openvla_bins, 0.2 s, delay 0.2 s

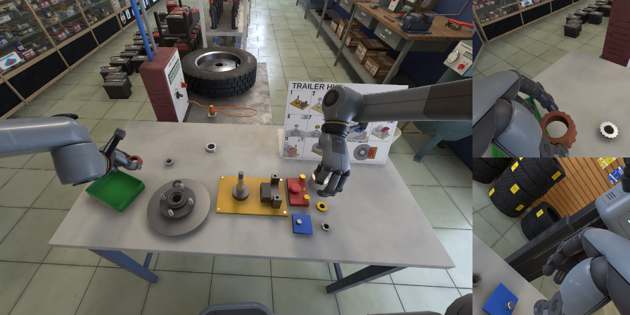R 234 75 532, -22 77 60, -5 60 -80, 32, tips 17 23 124, 26 71 125, 6 70 125, -13 40 67. L -324 17 603, 32 28 91, 84 37 -41, 25, tips 16 -20 123, 26 -78 125, 6 -45 63, -14 -43 57. Head -2 49. Camera 1480, 0 -66 -75

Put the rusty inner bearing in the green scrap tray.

128 128 128 128 128 128 84 128 128 128 128 128 128 128 128 128 128 128 128 99 137 141 128 116 116 25 128 128 128 128 128 128 128 128 128 128 128 128 128 128
